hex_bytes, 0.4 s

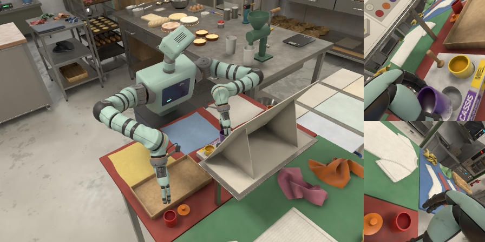R -117 840 630, 0 100 0, 11 0 -99, 66, tips 13 1 105, 18 79 105, 4 79 105. L 147 894 1001, 0 100 1, -27 -1 96, 43, tips 13 -10 104, 20 -65 105, 6 -65 105. Base. Camera 1828, -4 62 78, 100 7 0

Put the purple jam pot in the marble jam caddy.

7FB8028028008008002F080080080080080080080080080090176E87D81280983BA6A800800800800800800800800800800800800
